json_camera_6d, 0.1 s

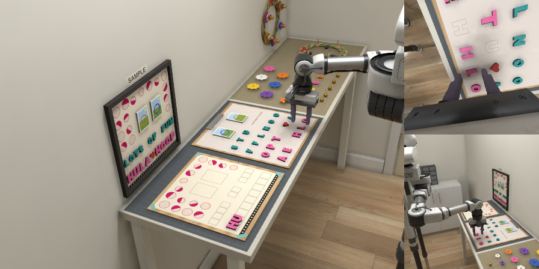R 369 -55 1674, 7 84 54, -88 -20 43, 44. Base. Camera 929, -7 -84 -54
{"arm": {"position": [0.369, -0.055, 1.674], "rotation": [-0.470, 0.507, -0.723, -0.880, -0.202, 0.430], "gripper": 0.044}, "base": [0.000, 0.000, 0.000]}

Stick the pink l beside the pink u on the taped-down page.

{"arm": {"position": [0.373, -0.058, 1.680], "rotation": [-0.470, 0.511, -0.720, -0.880, -0.203, 0.430], "gripper": 0.044}, "base": [0.000, 0.000, 0.000]}
